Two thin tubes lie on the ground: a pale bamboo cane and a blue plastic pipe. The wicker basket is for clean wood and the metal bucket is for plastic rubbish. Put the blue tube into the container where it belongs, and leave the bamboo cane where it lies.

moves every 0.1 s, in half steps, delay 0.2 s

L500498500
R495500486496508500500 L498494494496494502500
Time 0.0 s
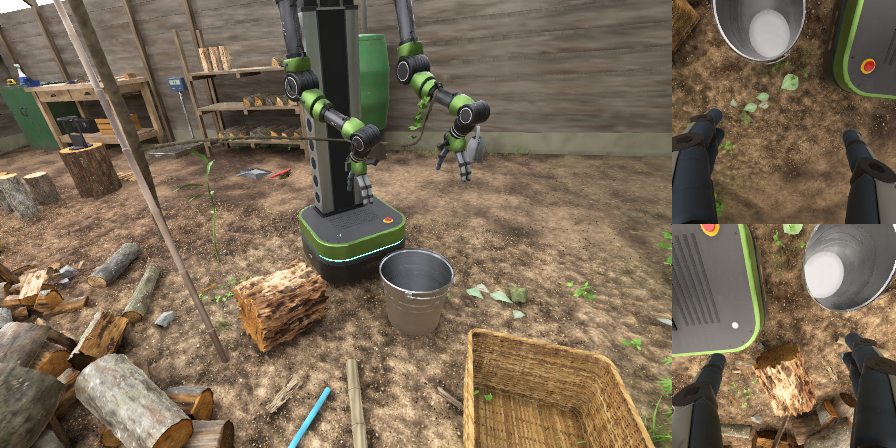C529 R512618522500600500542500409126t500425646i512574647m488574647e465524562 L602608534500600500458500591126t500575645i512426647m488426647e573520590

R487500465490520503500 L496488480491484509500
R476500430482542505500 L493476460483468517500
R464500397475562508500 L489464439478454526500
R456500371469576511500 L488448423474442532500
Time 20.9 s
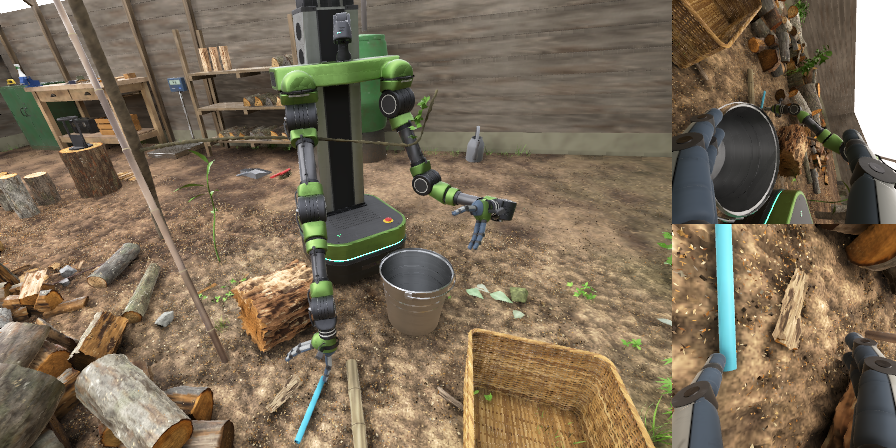C529 R457733423442580483419446524126t500425646i512574647m488574647e468620501 L603645487427527437453414518126t500575645i512426647m488426647e592636581

hold
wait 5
R498492496502500500500
R495486492
R489482487500500500500e495488488
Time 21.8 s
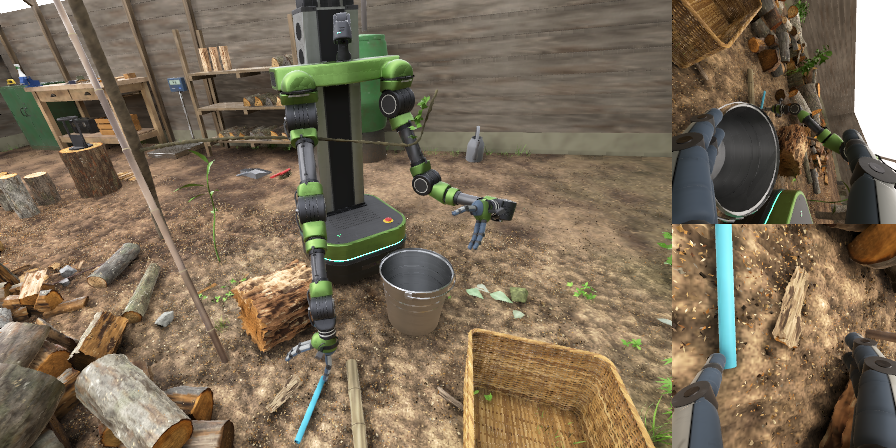C529 R457733423442580483419446523126t500425646i512574647m488574647e468620500 L603645487427527437453414518126t500575645i512426647m488426647e592636581

R485484487498500500500e492502501
R481490487494500502500e492508507
R483496489490500503500e494506504
R487502493488500505500e498504504
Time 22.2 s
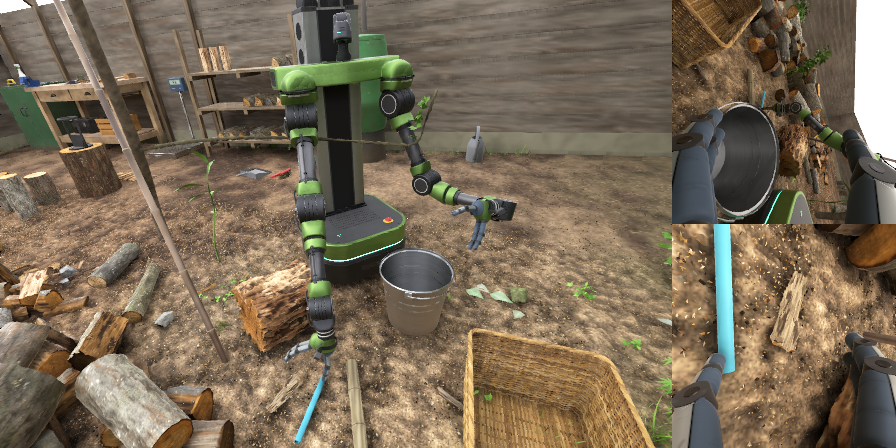C529 R455731421442580483419446523126t500425646i512574647m488574647e467619499 L603645487427527437453414518126t500575645i512426647m488426647e592636581

R492506499488500505500e500506506
R496508502490500505500e502506506
R500506506e502504506
R503504508500500500500
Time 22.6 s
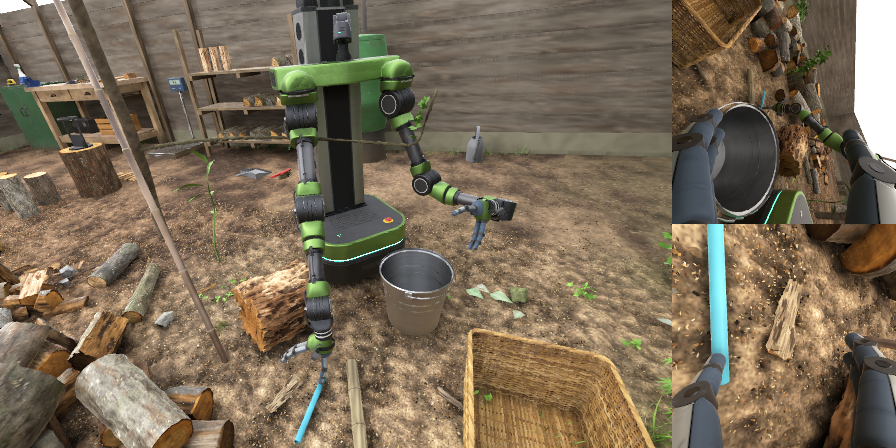C529 R453731420441578479420446526126t500425646i512574647m488574647e467620500 L603645487427527437453414518126t500575645i512426647m488426647e592636581

R503500510506500498500e500496498
R501498514512500495500e498496496
R499498518514500495500
R496498520516500495500
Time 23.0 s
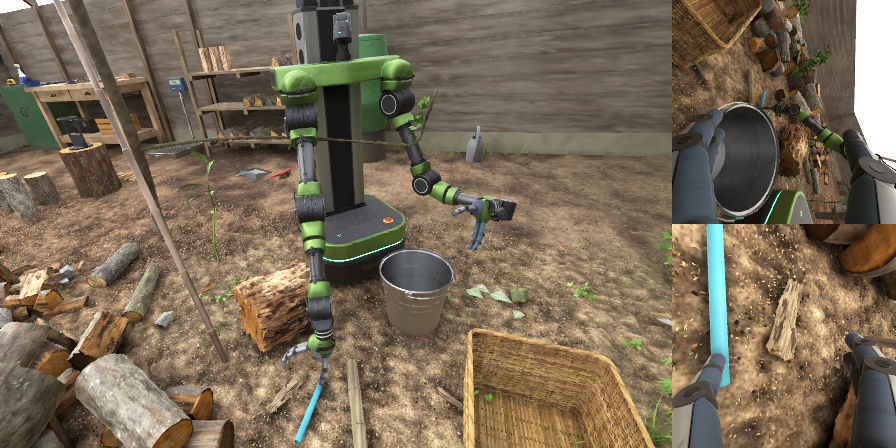C529 R454732421441578479420446526126t500425646i512574647m488574647e467620499 L603645487427527437453414518126t500575645i512426647m488426647e592636581

R492498523518500495500
R490498523518500495500
R488498523518500495500
R488498523516500495500e489494493
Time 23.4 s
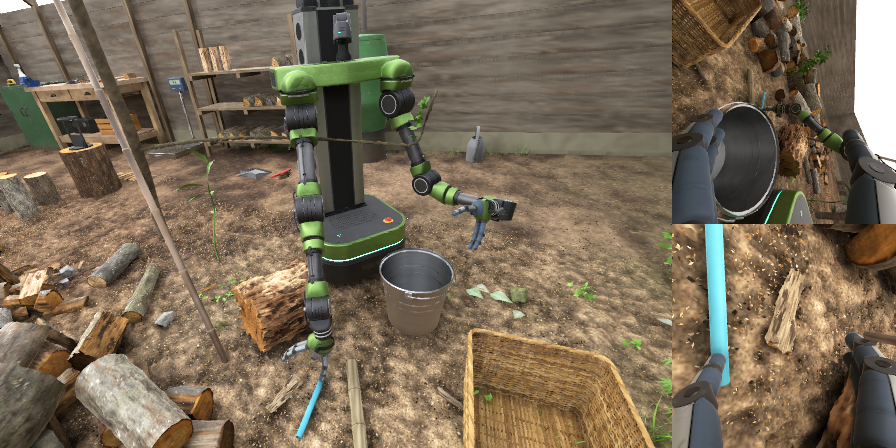C529 R453732423443581485418447522126t500425646i512574647m488574647e466619499 L603645487427527437453414518126t500575645i512426647m488426647e592636581

R486498523516500495500
R486498523514500497500
R486498523514500497500t500499500
R488498521512500497500e492504505
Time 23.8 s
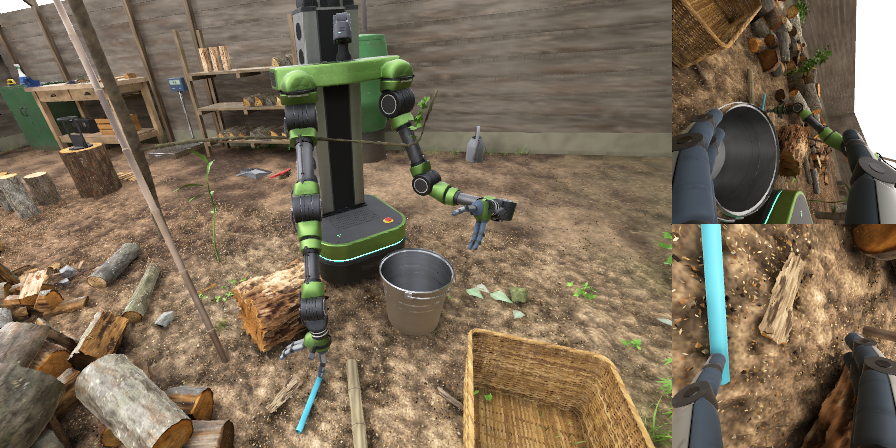C529 R451733427446584492416448518126t500425646i512574647m488574647e464618498 L603645487427527437453414518126t500575645i512426647m488426647e592636581

R491498517e493510511
R495498512506498500500e497512512
Rt500501500e498506506
R498498506
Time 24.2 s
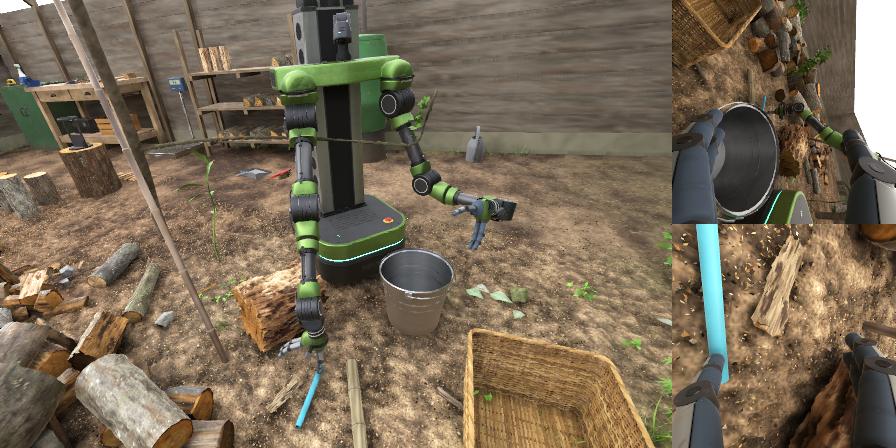C529 R450733429448585497415449515126t500424645i512574647m488574647e463619499 L603645487427527437453414518126t500575645i512426647m488426647e592636581

hold
hold
hold
R498498506502498500500t500501500
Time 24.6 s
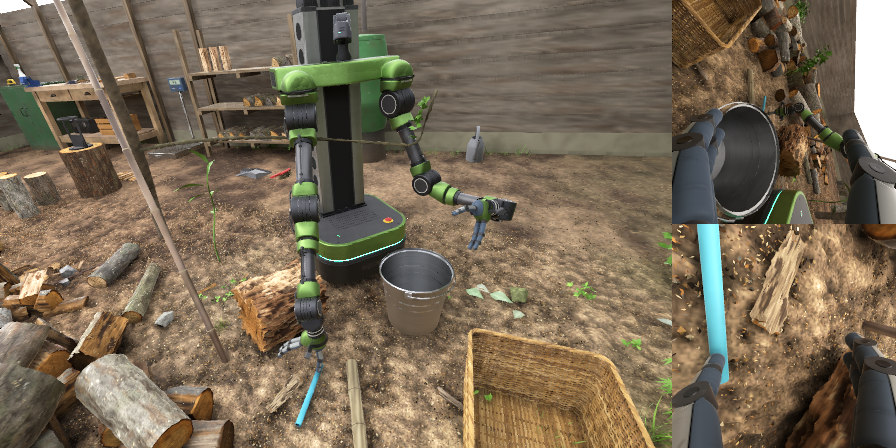C529 R450733430448585497415449514126t500425645i512574647m488574647e463620499 L603645487427527437453414518126t500575645i512426647m488426647e592636581

R497498508504496500500e499490490
R497500512508492499500e497486488
R497498516512488497500e495486486
R496500520514484497500
R496500524516482495500
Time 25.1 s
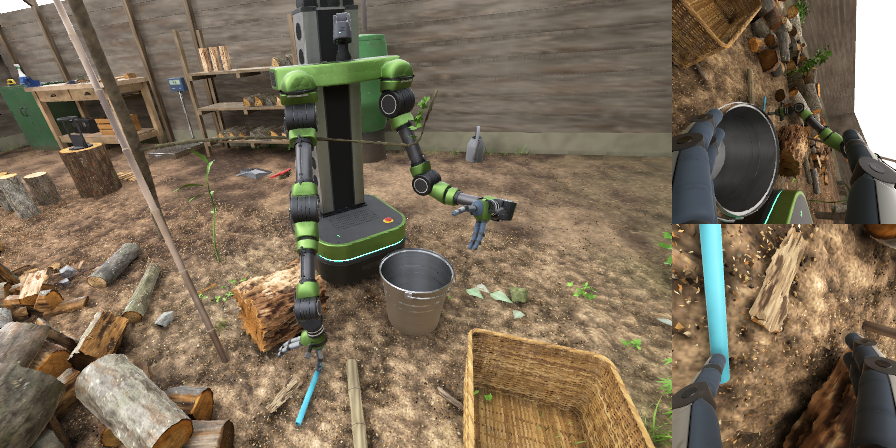C529 R449733431448586498415449510126t500426645i512574647m488574647e462618498 L603645487427527437453414518126t500575645i512426647m488426647e592636581

R496500526516482495500t500499500e494506506
R498500528516480495500e494504504
R500500528516480497500e496502504
R500502528516480497500t500499500
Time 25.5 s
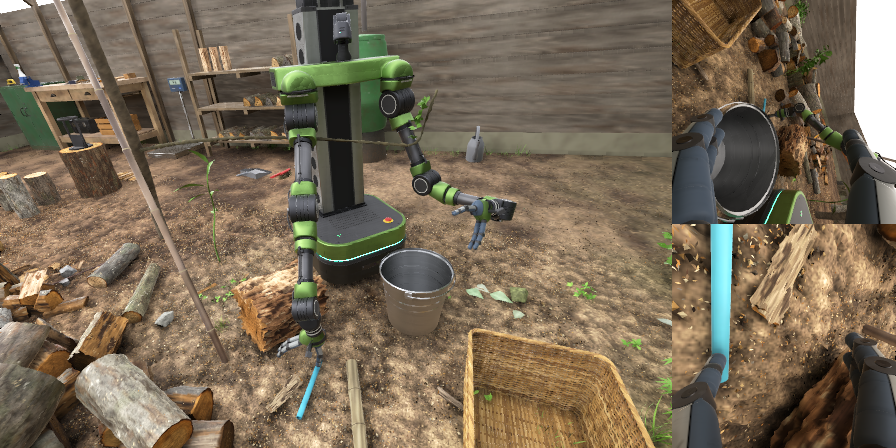C529 R449733434451587500413451499126t500425645i512574647m488574647e461619498 L603645487427527437453414518126t500575645i512426647m488426647e592636581

R502502528516480497500e498496496
R502502528514480497500e498500498
R502502528514480497500e501508508
R504502528514480497500e501510512
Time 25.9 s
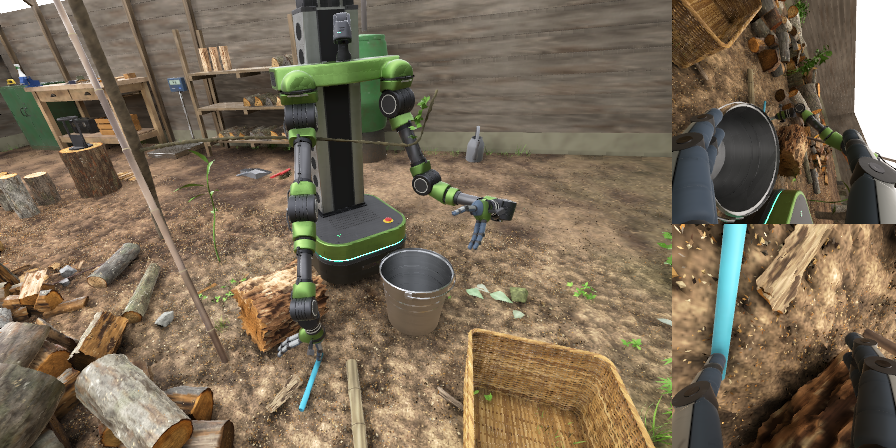C529 R449734438453588502412454485126t500425646i512574647m488574647e461618498 L603645487427527437453414518126t500575645i512426647m488426647e592636581

R504502530514480497500e501510508
R506502530514482497500e502504504
R506502528512482497500
R506502524512484497500
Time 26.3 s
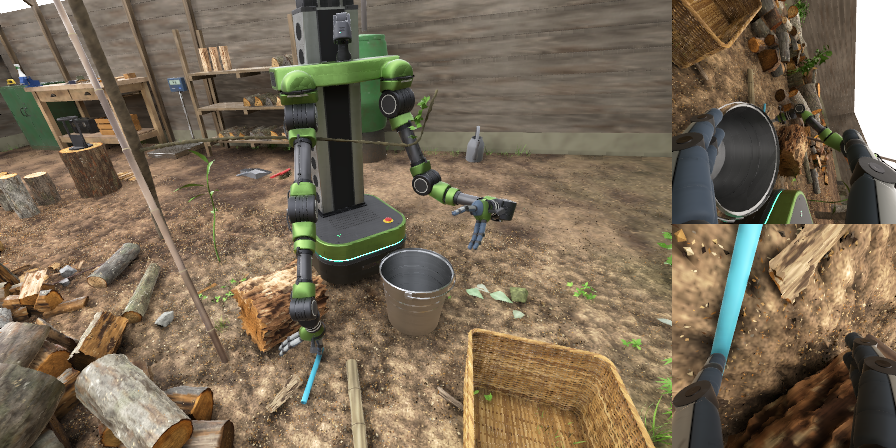C529 R450734442455589504414458472126t500425646i512574647m488574647e461620499 L603645487427527437453414518126t500575645i512426647m488426647e592636581

R506502520508486497500e504502502
R505500516506488500500e504502502
R505500512504492500500e505508508
Re502506506
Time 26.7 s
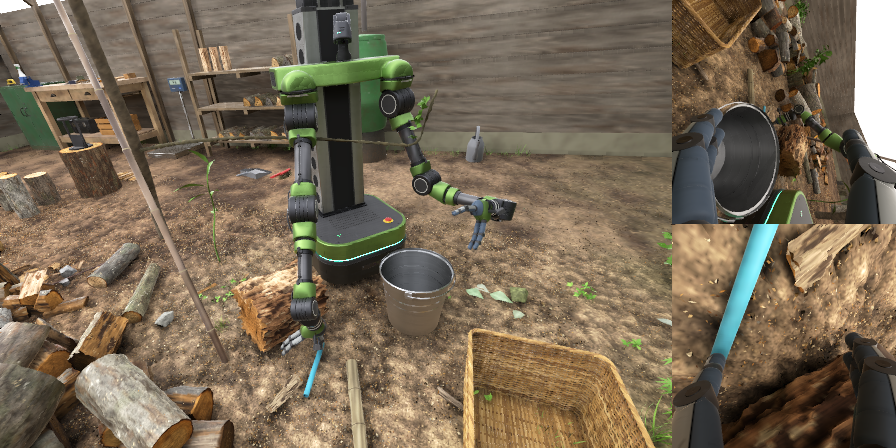C529 R451735445456590505415461464126t500425646i512574647m488574647e461620500 L603645487427527437453414518126t500575645i512426647m488426647e592636581

hold
Rt500499499
hold
hold
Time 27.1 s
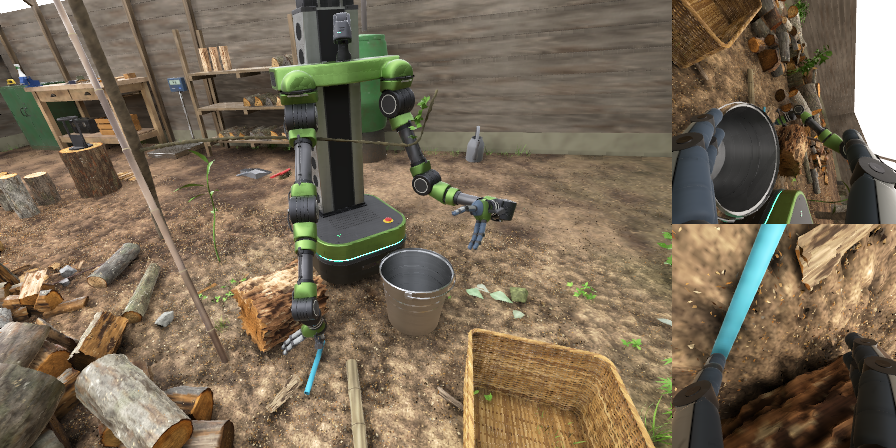C529 R451735446457590506416462461126t500425646i512574647m488574647e461621500 L603645487427527437453414518126t500575645i512426647m488426647e592636581

R498494502e500494498 L500494500
R498480502e500482498 L500482500e502482498
R500466502e500466498 L500466502e502466498
R500454502e502456498 L500456502e500458500
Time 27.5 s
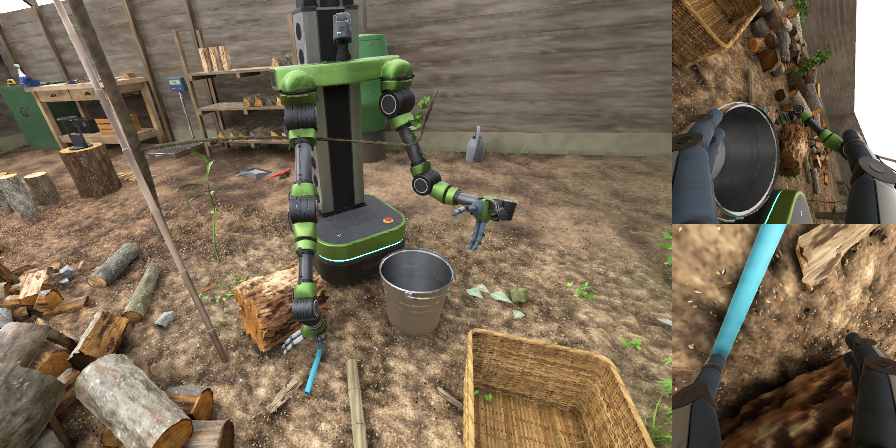C529 R451735446456590506416462461126t500424645i512574647m488574647e461620500 L603644487427527437453414518126t500575645i512426647m488426647e592636581

R500458502t500501501e502460498 L500460502e500460500
hold
hold
hold
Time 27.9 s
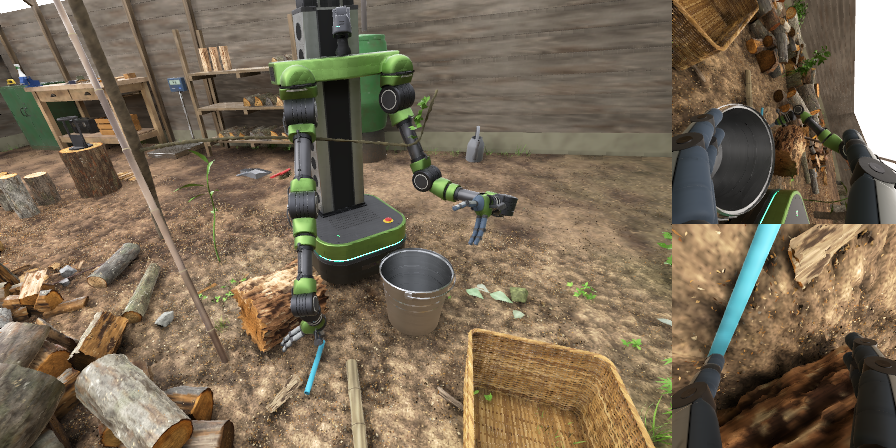C529 R451729446456590506416462461126t500424645i512574647m488574647e461614500 L603638487427527437453414518126t500575645i512426647m488426647e592630581

hold
R502500500498504498500t500506500i500494500m500494500
R506504500496510494500t500512500i500488500m500488500
R510508497491516489500i500489500m500489500
R514514497489522483500t500510499i500490499m500490499
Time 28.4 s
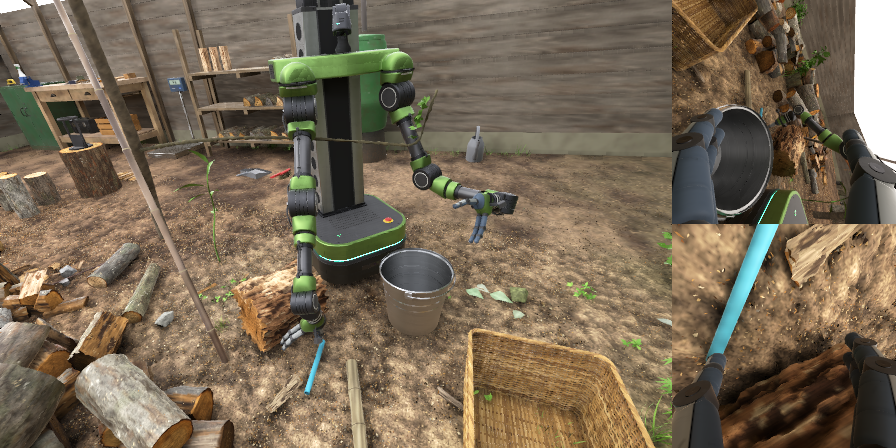C529 R451729446456590505416462462123t500429646i512570647m488570647e461613500 L603638487427527437453414518126t500575645i512426647m488426647e592629581

R516516497486524481500t500510499i500489499m500489499
R518518497484526481500t500511500i500489500m500489500
R520518496484526481500t500512500i500488500m500488500
R520518496484528479500t500512500i500487500m500487500
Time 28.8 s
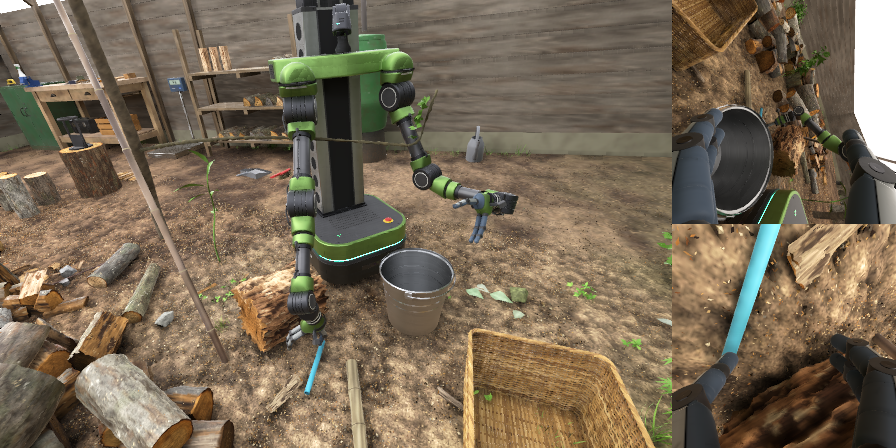C529 R453731445465593505409467473094t500443645i512555646m488555646e459617503 L603638487427527437453414518126t500575645i512426647m488426647e592629581

R521516492484528479500t500512500i500488500m500488500
R522516494484528479500t500512500i500488500m500488500
R522514494484528481500t500512500i500488500m500488500
R522514494484528481500t500504500i500497500m500497500
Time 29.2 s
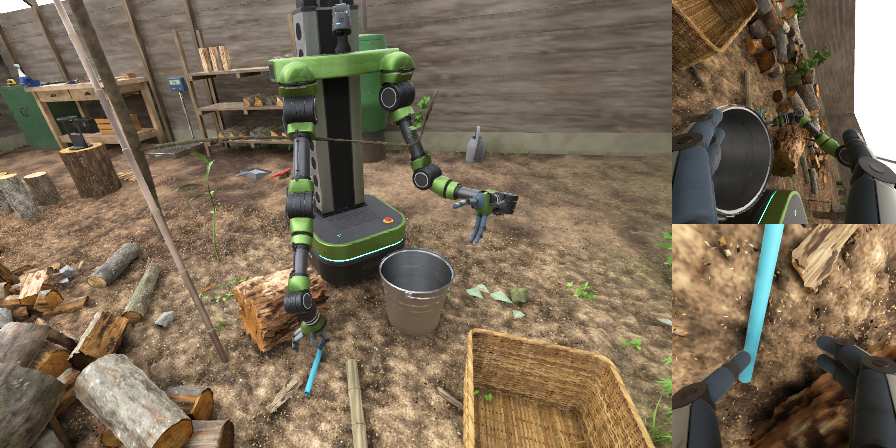C529 R457734444476597501403477492061t500460646i512538647m488538647e458620507 L603638487427527437453414518126t500575645i512426647m488426647e592629581

R520514494484528481500t500515497i500489498m500489498
R520512496484528481500t500503500i500498500m500498500
R516512499487526483500t500514497i500488498m500488498
R514510499489524485500t500497501i500501501m500501501
